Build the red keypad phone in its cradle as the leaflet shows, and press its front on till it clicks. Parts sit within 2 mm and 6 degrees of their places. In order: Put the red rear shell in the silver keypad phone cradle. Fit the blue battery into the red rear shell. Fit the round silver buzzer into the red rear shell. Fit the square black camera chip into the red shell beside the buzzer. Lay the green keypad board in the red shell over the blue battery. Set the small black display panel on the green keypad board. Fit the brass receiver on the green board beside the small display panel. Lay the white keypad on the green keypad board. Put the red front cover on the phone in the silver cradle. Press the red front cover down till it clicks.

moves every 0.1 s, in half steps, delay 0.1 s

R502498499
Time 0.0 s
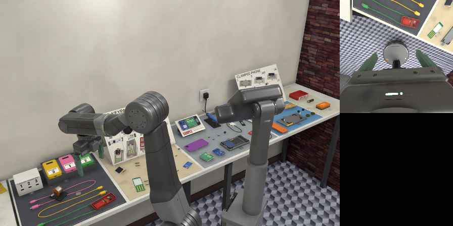C528 R415700508500600500552500586110e481610451

B500498500
B500491500
B500481500
B500472500
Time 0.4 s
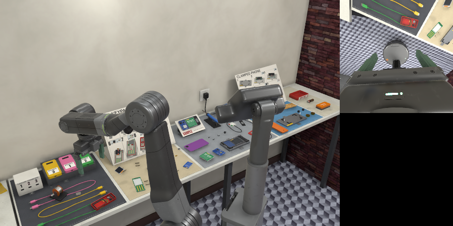C528 R416700509500600500552500586110e482610452

B500463500
B500456500
B500448501
B500443501
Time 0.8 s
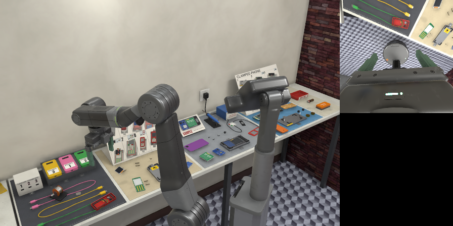C528 R425700524500600500552500586110e490610465

B501437500
B501434500
B500431500
B500429501
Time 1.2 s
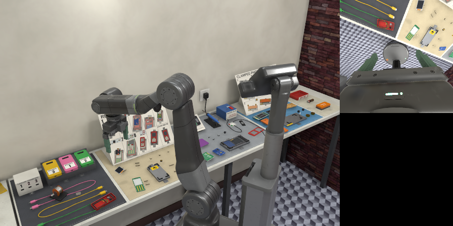C528 R439700547500600500552500586110e503610487

B500429501
B500430500
B500432500
B501435500
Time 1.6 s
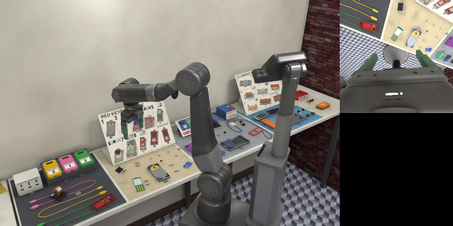C528 R454700573500600500552500586110e519610513

B501440501
B500446500
B500453500
B500461500
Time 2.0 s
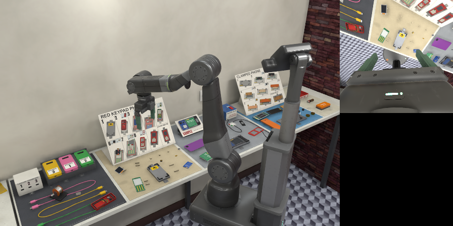C528 R467700594500600500552500586110e532610536

B500469500
R499500496 B500477500
B500486500
hold
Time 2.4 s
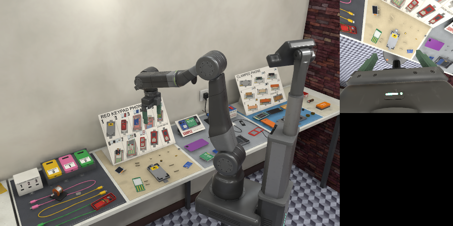C528 R473700605500600500552500586110e539610548

hold
hold
hold
hold
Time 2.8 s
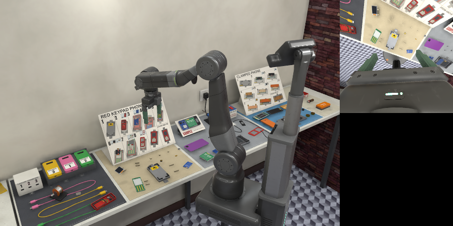C528 R473700605500600500551500586110e540610549

R491510489500494500500
R481522477500488500500
R468536461500480500500
R458548452500474500497
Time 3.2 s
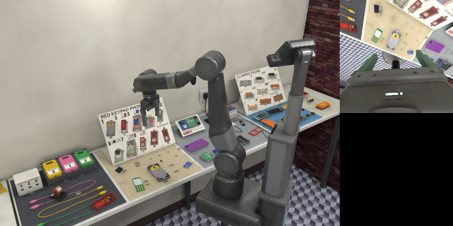C528 R470703602500600500546500589110e538610549

R449558441500468500500
R442564436500464500500
R441566435498464501500
R441566435500464503483
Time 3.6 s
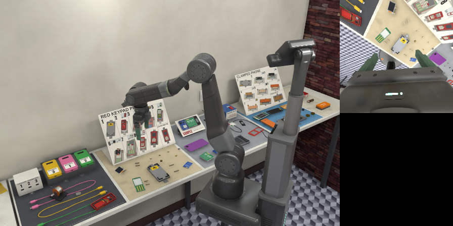C528 R459716589501600500524500597107e530612548

R441564435500464503500
R442564433500464500492
R444564435500464500500
R442564436498464501492
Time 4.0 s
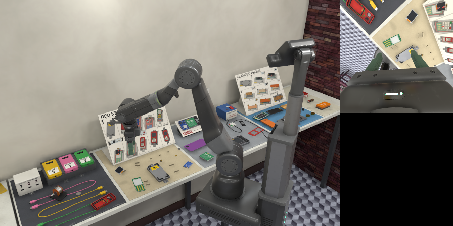C528 R446730576501600500497500600082e517617546

R443564438498464501500
R443564438498462501492
R446560438500462503500
R448558440500464503495
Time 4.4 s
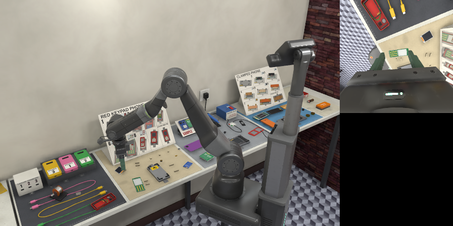C528 R433744562501600500470500595066e502625541

R450556443500466500500
R450556445500466500500
R449558444498470501500
R450558443498474501500
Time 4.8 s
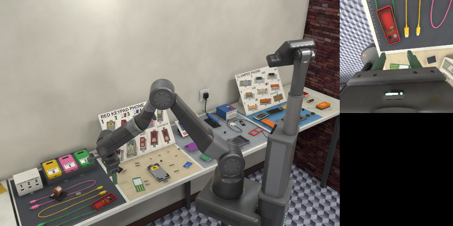C528 R422757550501600500447500585061e490634535

R455550449500478503500
R464540460500482503500
R480528475500488500500
R490522488500492500500
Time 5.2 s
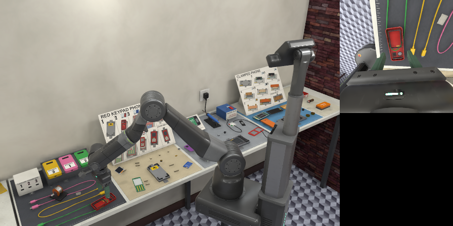C528 R413767540500600500434500575061e480644529

R499516496
R502514499
hold
hold
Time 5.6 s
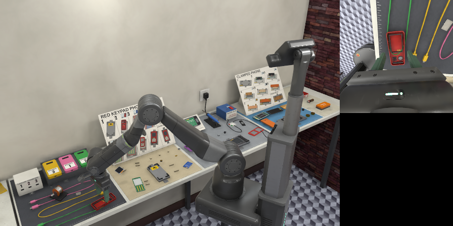C528 R412771539500600500433500574061e478647528

hold
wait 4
R504496502
hold
hold
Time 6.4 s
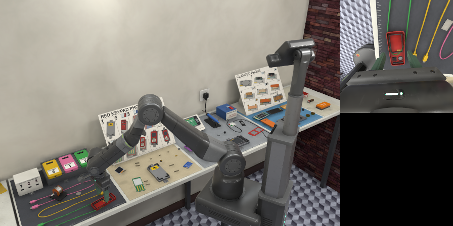C528 R412771539500600500433500574061e478647528

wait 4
R501512502
R501524502
R501530502
R501526502
